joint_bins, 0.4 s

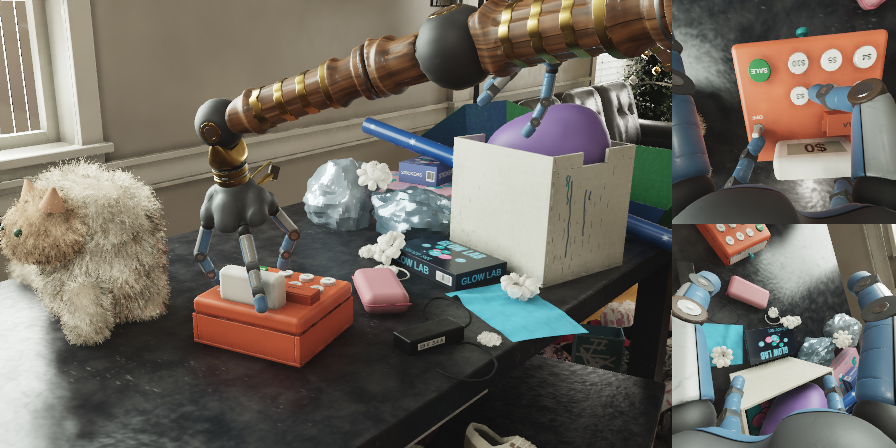R joints 67 57 -61 127 62 -90 105, 695 -300 1181, 60 28 -74, 44 -90 1, 195, tips 0 -110 179, 109 0 179, 0 109 179, -109 0 179. L joints -20 82 111 38 -87 -73 31, 917 133 885, 5 -25 -97, -61 -78 16, 91, tips 0 55 179, 145 0 159, -1 -55 179, -145 0 159. Torso joints 378. Camera 15 958 1329, 62 -73 -28, -76 -65 0

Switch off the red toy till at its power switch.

128 128 128 128 128 128 128 255 128 128 128 128 128 128 128 128 128 128 128 128 127 128 127 126 129 128 131 117 128 128 128 128 128 128 128 128 128 128 128 128 128
